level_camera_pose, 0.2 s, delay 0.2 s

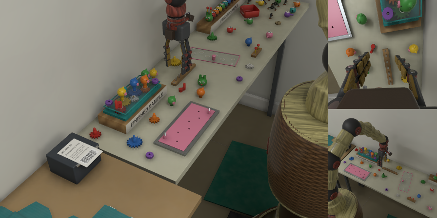R 30 835 1325, 1 100 -2, -79 2 62, 70. Base. Camera 931, -1 62 78, 100 2 0
R507709581501600498421502562070 B500500500

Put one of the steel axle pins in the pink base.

R505717584501600499414501552016
